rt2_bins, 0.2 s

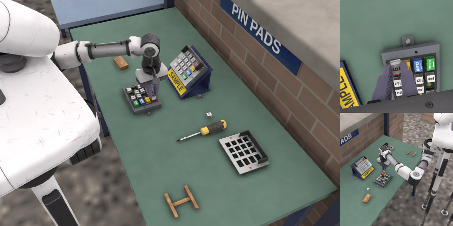R 609 163 72, 0 -1 -100, -98 20 0, 15. Base. Camera 107 -564 913, 43 53 -73, 78 -62 1

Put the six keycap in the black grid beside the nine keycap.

0 126 155 124 128 127 120 232 128 128 128
